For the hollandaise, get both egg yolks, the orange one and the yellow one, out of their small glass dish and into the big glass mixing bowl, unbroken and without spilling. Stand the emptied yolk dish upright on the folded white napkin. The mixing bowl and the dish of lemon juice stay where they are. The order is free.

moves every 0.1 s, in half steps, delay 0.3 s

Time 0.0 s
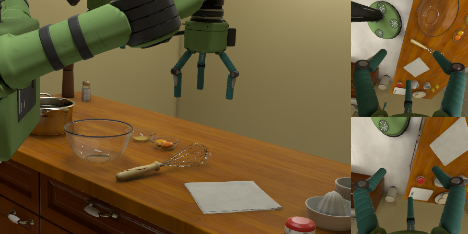C514 R515556527500600500497500600102e488513464 L456545609500600500497500600102e391503629

hold
L502500503
L508504511500498497500
L521510529499494496500e509520516
L537520550498490491500e515534526
L552532573499486488500e525550537
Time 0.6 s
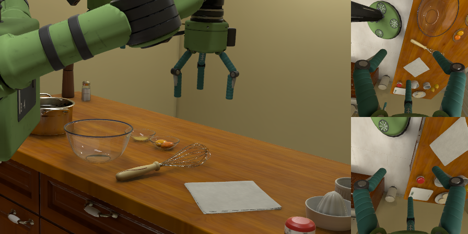C514 R515556527500600500497500600102e488513464 L456545609500600500497500600102e391503629

L562546594502482489500e534562542
L571566609503478490500e543576545
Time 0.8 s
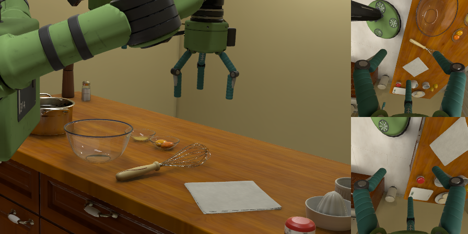C514 R515556527500600500497500600102e488514464 L457545610501600500496500600102e391504630

L578586619505476494500e556586545
L582610624510474497500e567596543
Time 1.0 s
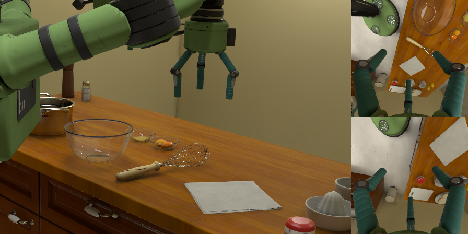C514 R515556527500600500497500600102e488513464 L462548618505600499491501600102e394511635

L582628621517476502500e579598536
L579644613522478509500e587598527
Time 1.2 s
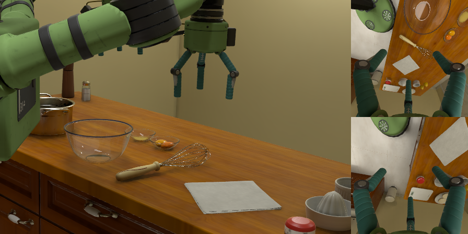C514 R515556527500600500497500600102e488513464 L467552625507600500486501599102e396514637

L575650601528482514500e595594517
L569650586533488518500e596590506
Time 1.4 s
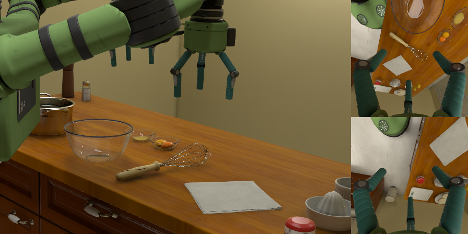C514 R515556527500600500497500600102e488513464 L474561636508600502478500598102e402523641

L564640570540494520500e595584497
L559624556542498519500e590576488
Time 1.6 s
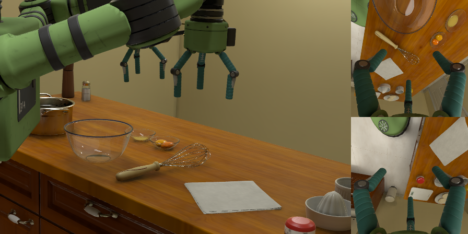C514 R515556527500600500497500600102e488514464 L481573646506600507472495596102e409531644

L557602543543504518500e586562481
L549580533540506517500e578552477
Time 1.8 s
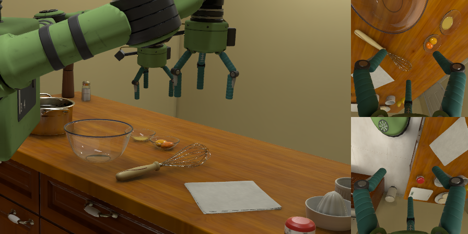C514 R515556527500600500497500600102e488513464 L488590656498598518468482593102e422543644

L544558522535508514500e563536478
L535540517530508510500
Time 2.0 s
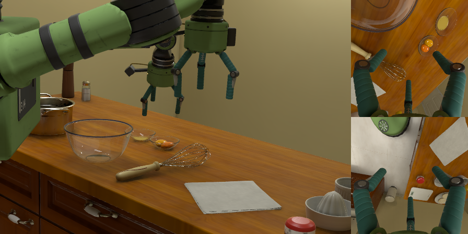C514 R515556527500600500497500600102e488514464 L493601661492595530469469590102e430549643

L526524511522506506500
L514512505514504502500
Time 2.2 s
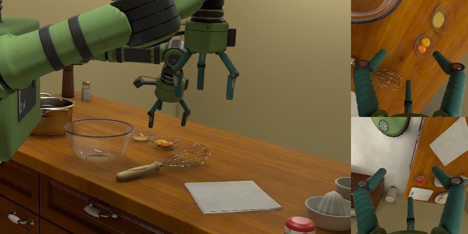C514 R515556527500600500497500600102e488514464 L497606663488592538472460587102e433551642

hold
L501502502
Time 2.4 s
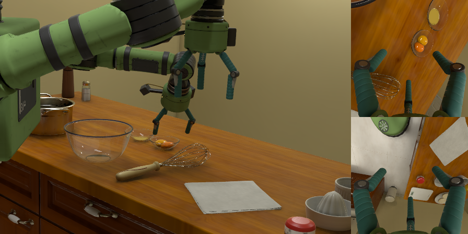C514 R515556527500600500497500600102e488513464 L500610665486587547475451584102e438554640

hold
L500500500
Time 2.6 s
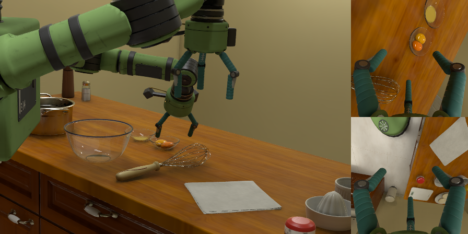C514 R515556527500600500497500600102e488513464 L502612665485584552477446581102e441556639

L502500499
hold
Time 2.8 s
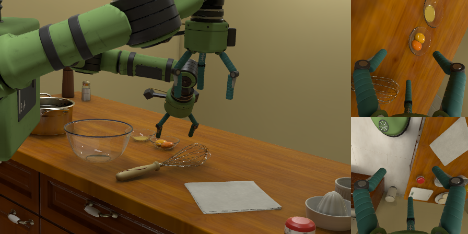C514 R515556527500600500497500600102e488513464 L502612665486584552477446581102e441556639

L500500500500500500460
L498506504500500500460
L497514510501500502460
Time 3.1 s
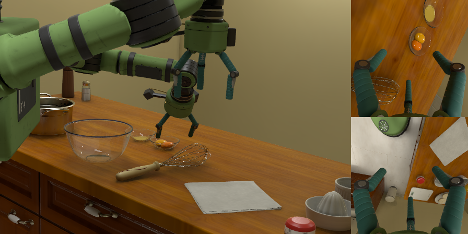C514 R515556527500600500497500600102e488513464 L502612665486584552477446581102e441556639

L498526517501500502460
L497534522500500500469
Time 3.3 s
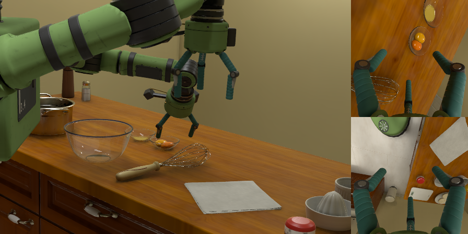C514 R515556527500600500497500600102e488513464 L502612665486584552477446581094e441556639

L496536525
L496534525500500500500
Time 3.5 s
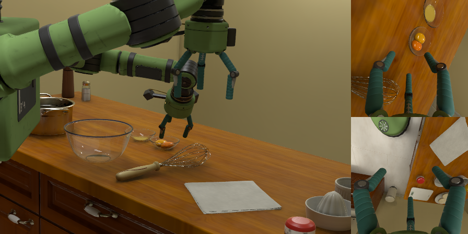C514 R515556527500600500497500600102e488513464 L502613666486584553477445581061e441556639

L495532521
L496530518
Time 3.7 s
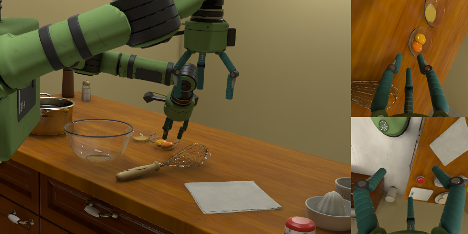C514 R515556527500600500497500600102e488513464 L502616668485584553478445581030e441557638

L496528518
L496528518
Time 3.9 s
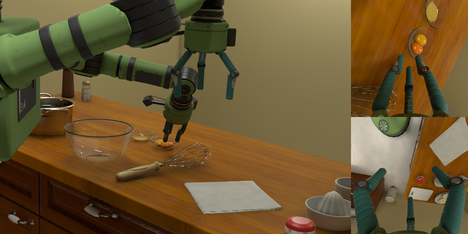C514 R515556527500600500497500600102e488513464 L501619670485584553477445581030e441558638

L495524516
L497520512
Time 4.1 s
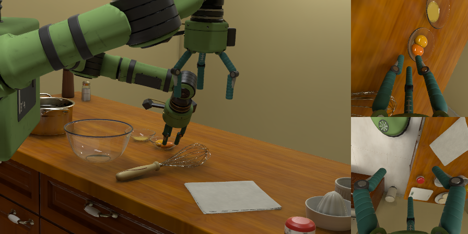C514 R515556527500600500497500600102e488513464 L501621672485584553478445581030e441559638

L499512508
hold
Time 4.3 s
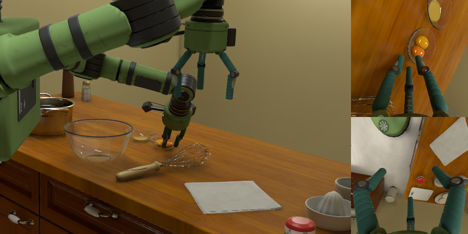C514 R515556527500600500497500600102e488513464 L500625674485584553478445581030e441560638

hold
hold
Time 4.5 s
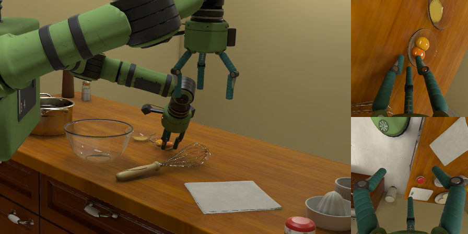C514 R515556527500600500497500600102e488513464 L500626675485584553478445581030e441560637

L500500500500502500470
hold
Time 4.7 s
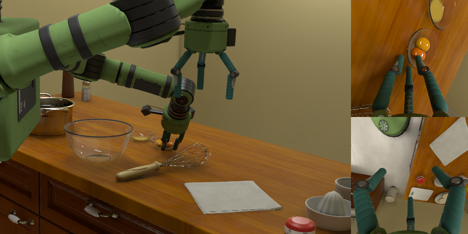C514 R515556527500600500497500600102e488513464 L500627675485584553478445581030e442560637

hold
hold
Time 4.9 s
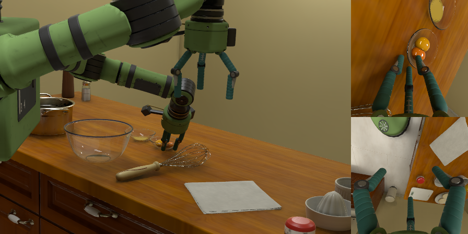C514 R515556527500600500497500600102e488513464 L500627675485584553478445581030e442560637

hold
L499502498
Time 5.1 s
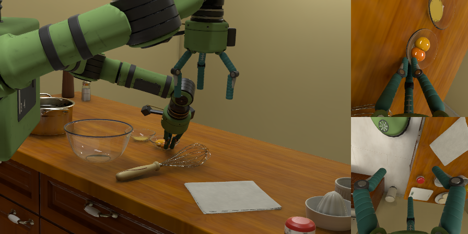C514 R515556527500600500497500600102e488513464 L500627675486584553478445581006e441560637

hold
hold
hold
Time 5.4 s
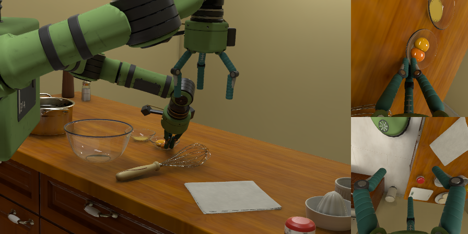C514 R515556527500600500497500600102e488513464 L500627675486584553478445581006e441560638

L500494500
L500486500
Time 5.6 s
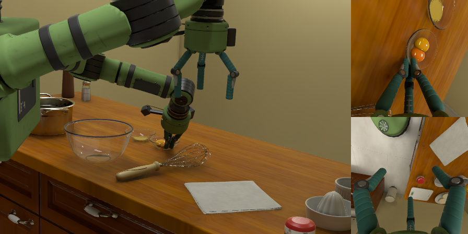C514 R515556527500600500497500600102e488513464 L500627675486583553478445581006e441560638

L500476500
L500468500
L499466498
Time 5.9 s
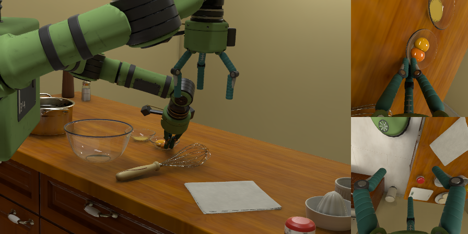C514 R515556527500600500497500600102e488513464 L500626675486584553479445581006e441560638

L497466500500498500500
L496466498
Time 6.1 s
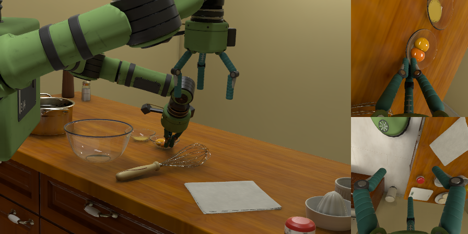C514 R515556527500600500497500600102e488513464 L500624675486584553479446581006e440559638

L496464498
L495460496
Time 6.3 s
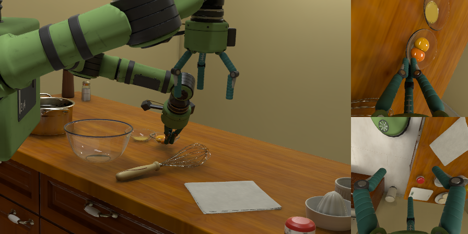C514 R515556527500600500497500600102e488513464 L500622675486584553478445581006e440558638

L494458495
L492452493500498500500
